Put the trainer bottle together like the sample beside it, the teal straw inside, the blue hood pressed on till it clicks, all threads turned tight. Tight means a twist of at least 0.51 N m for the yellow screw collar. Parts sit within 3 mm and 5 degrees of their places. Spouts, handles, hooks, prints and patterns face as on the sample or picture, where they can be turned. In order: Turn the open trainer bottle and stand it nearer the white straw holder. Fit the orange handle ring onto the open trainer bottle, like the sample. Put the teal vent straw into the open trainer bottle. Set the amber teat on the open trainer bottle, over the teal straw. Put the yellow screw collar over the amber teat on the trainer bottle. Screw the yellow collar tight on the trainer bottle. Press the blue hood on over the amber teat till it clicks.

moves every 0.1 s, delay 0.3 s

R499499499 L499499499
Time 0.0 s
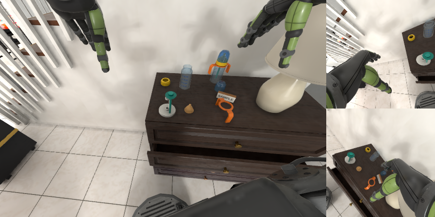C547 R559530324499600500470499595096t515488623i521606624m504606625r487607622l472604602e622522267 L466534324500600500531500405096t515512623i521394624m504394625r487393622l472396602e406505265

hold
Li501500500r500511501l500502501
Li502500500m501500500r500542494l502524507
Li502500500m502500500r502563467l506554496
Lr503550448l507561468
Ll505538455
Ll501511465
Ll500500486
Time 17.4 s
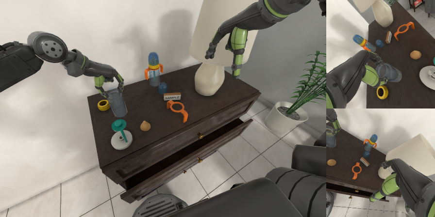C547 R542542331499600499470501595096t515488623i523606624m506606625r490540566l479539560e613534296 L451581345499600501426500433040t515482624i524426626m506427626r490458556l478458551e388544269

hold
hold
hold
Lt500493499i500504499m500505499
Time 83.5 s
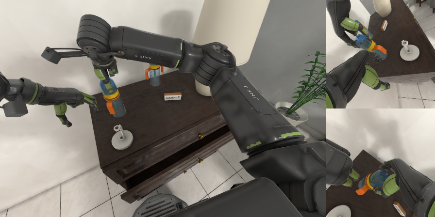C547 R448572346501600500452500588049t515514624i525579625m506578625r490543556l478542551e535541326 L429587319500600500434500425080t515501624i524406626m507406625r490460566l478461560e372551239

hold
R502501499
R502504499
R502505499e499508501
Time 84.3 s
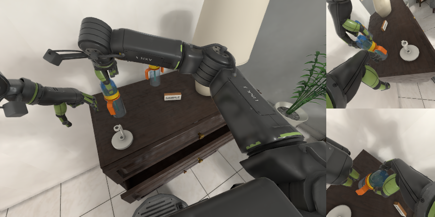C547 R448574346500600500452500588049t515514624i525579625m506578625r490543556l478542551e535543327 L429587319500600500434500425080t515501624i524406626m507406625r490460566l478461560e372551239

Rt500496500i500505500m500505500
R502495499t501485499i500516499m500516499r500498503l500500503
R503488499t501493500i500508500m500508500r500499503l500499503
R506475499t501487500i499515500m500515500r500498506l501498506
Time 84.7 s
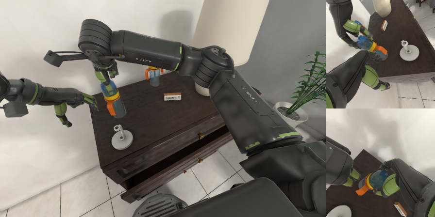C547 R447574346500600500452500588054t514511624i525581626m506580625r490543556l478542551e535544327 L429587319500600500434500425080t515501624i524406626m507406625r490460566l478461560e372551239

R512465498t500490500i499508500m500511500r500499504
R525473497t500491500i499508499m500509500r500500504l500500503
R536487495r500500502l500500502
R540497496r500500502
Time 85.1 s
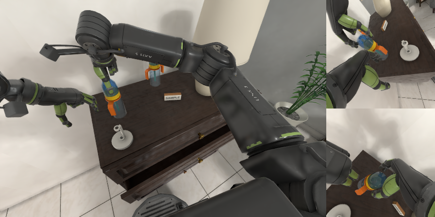C547 R448569346500600500452500588079t515500624i524595626m506593625r490542560l478540555e535541326 L429587319500600500434500425080t515501624i524406626m507406625r490460566l478461560e372551239

R540501495
R539505495r500500501l501500501
R538508495r500499501
R537515495
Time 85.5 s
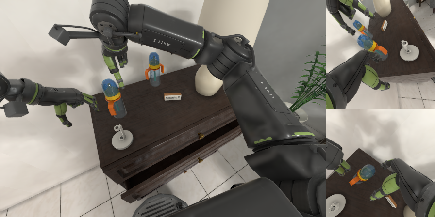C547 R462562344500600501452499588096t515491624i523602625m506602625r490541564l478540558e547538328 L429587319500600500434500425080t515501624i524406626m507406625r490460566l478461560e372551239

R533519495r500499501
R521516497
R508510499
hold
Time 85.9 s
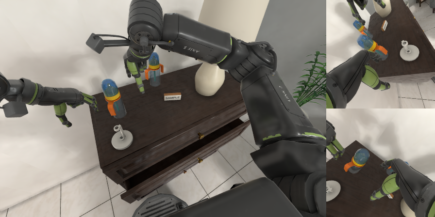C547 R478566342500600501452499588096t515491624i523603625m506602625r490540565l479539559e563542328 L429587319500600500434500425080t515501624i524406626m507406625r490460566l478461560e372551239

hold
R500499499
hold
L501498499t500502501i500498500m500498500
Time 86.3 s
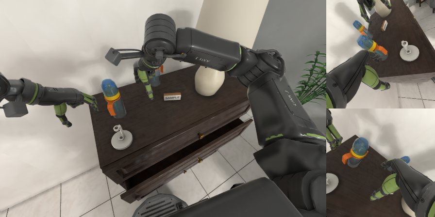C547 R483571342500600500452500588096t515491624i523603625m506602625r490540566l479540559e569545327 L429587319500600500434500425080t515501624i524406626m507406625r490460566l478461560e371551239

L495498499
L488497498t500504500i500495500m500495500
L481495497
L474494496t501505500i500495500m500495500
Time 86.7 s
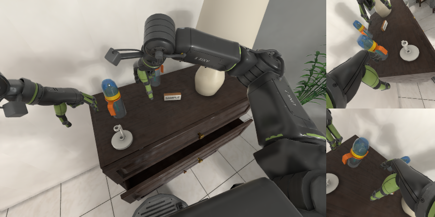C547 R483571342500600500452500588096t515491624i523603625m506602625r490540566l479540559e569545327 L428587319500600500434500425082t515502625i524405626m507405625r490460566l478461560e371551239

L470494495
L470494495t500506499i500496499m500495500
L475494497t500504499i500497499m500496500
L481495497
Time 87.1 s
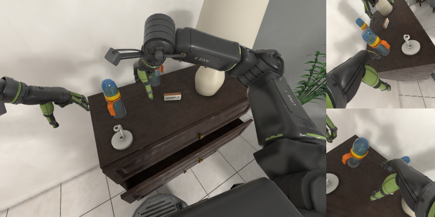C547 R483571342500600500452500588096t515491624i523603625m506602625r490540566l479540559e569545327 L418585318500600501434500425093t515507624i524398626m507399626r490460566l478461560e370552235

L490496498
hold
hold
L502499500
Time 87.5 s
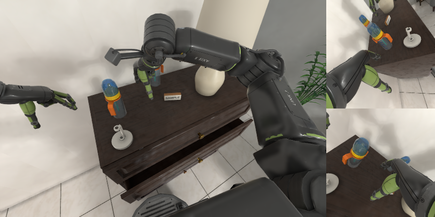C547 R483571342500600500452500588096t515491624i523603625m506602625r490540566l479540559e569545327 L408583317500600500434500425096t515511623i524396625m507395626r490460566l478461560e369552230

hold
hold
hold
L502499500
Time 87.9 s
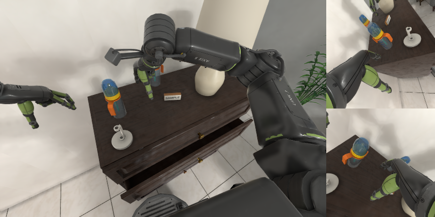C547 R483571342500600500452500588096t515491624i523603625m506602625r490540566l479540559e569545327 L408583317500600500434500425096t515511623i524396625m507395626r490460566l478461560e369552230

hold
hold
hold
hold
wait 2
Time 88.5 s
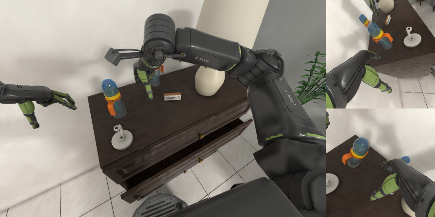C547 R483571342500600500452500588096t515491624i523603625m506602625r490540566l479540559e569545327 L408583317500600500434500425096t515511623i524396625m507395626r490460566l478461560e369552230

hold
hold
hold
hold
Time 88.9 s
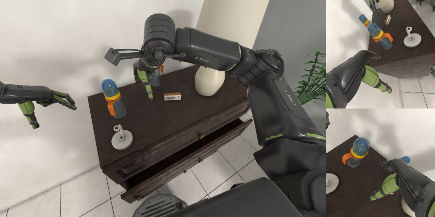C547 R483571342500600500452500588096t515491624i523603625m506602625r490540566l479540559e569545327 L408583317500600500434500425096t515511623i524396625m507395626r490460566l478461560e369552230

hold
hold
hold
hold
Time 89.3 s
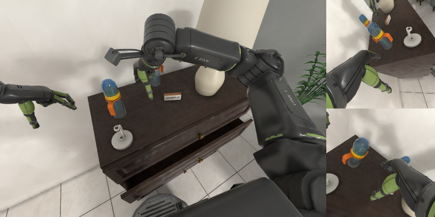C547 R483571342500600500452500588096t515491624i523603625m506602625r490540566l479540559e569545327 L408583317500600500434500425096t515511623i524396625m507395626r490460566l478461560e369552230

done
